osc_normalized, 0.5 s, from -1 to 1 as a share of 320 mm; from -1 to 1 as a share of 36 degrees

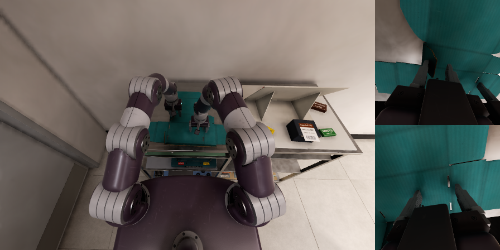R 477 -67 15, 4 0 -100, -3 -100 0, 85. L 567 73 54, 5 -8 -100, -5 -100 7, 44. Base. Head 0 57. Camera 11 0 786, 55 0 -84, 0 -100 0

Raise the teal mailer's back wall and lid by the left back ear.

[0.001, 0.000, -0.001, 0.000, 0.000, 0.000, -0.81, 0.117, 0.124, -0.031, 0.108, -0.031, 0.000, 0.48, 0.000, 0.000, 0.000, 0.000, 0.000]
